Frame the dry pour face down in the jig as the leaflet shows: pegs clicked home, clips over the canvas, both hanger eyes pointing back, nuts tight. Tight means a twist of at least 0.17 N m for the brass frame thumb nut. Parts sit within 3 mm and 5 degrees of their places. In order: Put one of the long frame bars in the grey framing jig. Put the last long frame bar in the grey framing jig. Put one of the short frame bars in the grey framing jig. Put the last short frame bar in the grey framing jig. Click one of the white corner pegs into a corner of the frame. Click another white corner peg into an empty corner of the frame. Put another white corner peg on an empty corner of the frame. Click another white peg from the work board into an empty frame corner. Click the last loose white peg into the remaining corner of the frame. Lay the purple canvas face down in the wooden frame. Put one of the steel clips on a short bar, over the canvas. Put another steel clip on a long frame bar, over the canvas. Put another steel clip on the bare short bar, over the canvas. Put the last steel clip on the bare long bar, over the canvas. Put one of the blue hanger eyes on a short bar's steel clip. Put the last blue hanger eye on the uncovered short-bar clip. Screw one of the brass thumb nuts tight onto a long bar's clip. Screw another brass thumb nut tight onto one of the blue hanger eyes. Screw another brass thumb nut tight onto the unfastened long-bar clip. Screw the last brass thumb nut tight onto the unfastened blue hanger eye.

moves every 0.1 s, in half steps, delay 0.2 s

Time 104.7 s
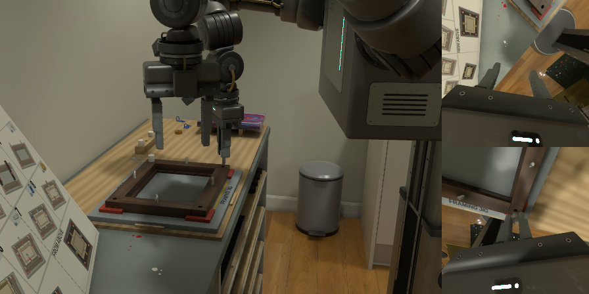C518 R501601531500600500469500595015e483507583 L483562434500600500598500521062e497465380

R500514500
hold
hold
hold
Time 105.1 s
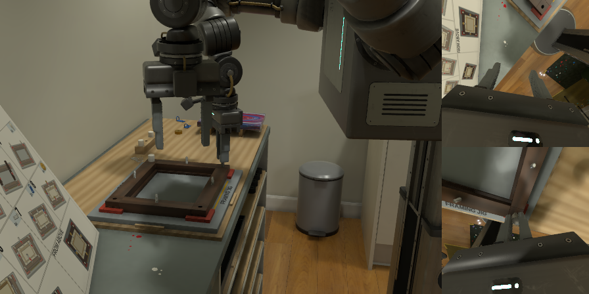C518 R500604531500600500469500595015e483510583 L483562434500600500598500521062e497465380

R500506500e498496498
R500512500e498502498
R500518500e498512500
R500522500
R500522500
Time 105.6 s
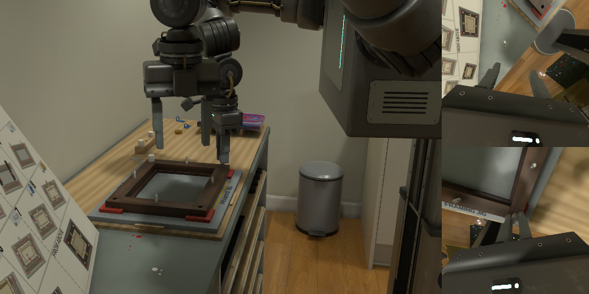C518 R500605531500600500469500595015e483509582 L483562434500600500598500521062e497464380

R500524500
R500520500
hold
hold
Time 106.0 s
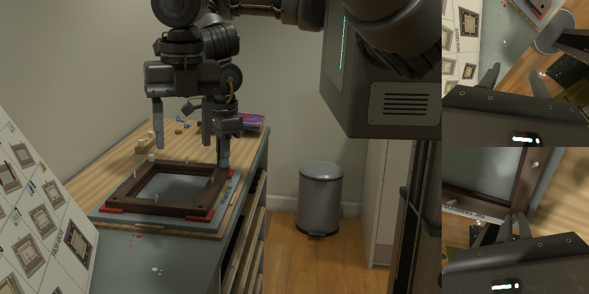C518 R500607531500600500469500595015e483512582 L483562434500600500598500521062e497465380

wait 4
R500512500
R500506500
R500500500
R500494500
R500492500
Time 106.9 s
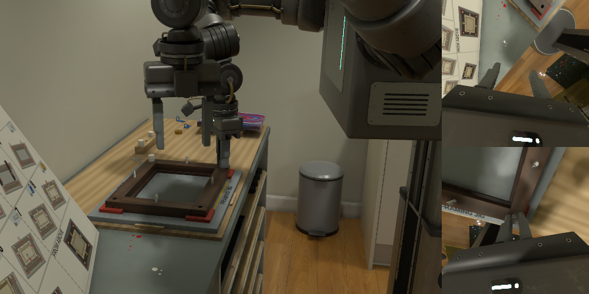C518 R500607531500600500469500595015e483512582 L483562434500600500598500521062e497465380

hold
hold
hold
hold
